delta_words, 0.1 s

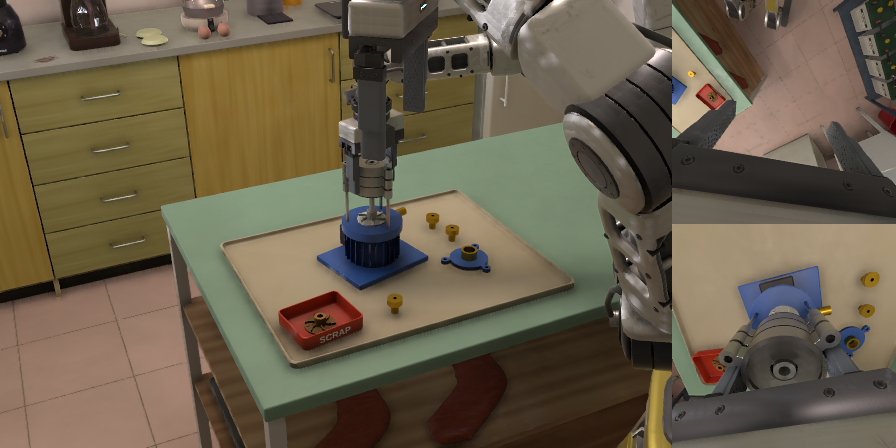R 47 627 1287, 0 100 0, 80 0 59, 70. L 47 274 687, 0 100 0, -37 0 -93, 110. Base. Camera 804, -1 49 87, 100 3 0

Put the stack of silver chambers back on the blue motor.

R close 14 L near 1 B500500500
